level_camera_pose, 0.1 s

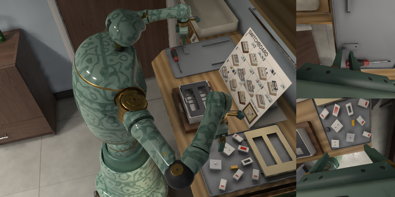R 153 1046 715, 0 100 0, 21 0 -98, 110. L 87 1174 1508, 1 100 0, -5 0 -100, 21. Base. Camera 1242, -8 74 67, 99 11 0
R538761429500600500521500402110 L522793627501600500495500400021 B500500500

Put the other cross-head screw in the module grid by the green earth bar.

L522796627501600500494500400021
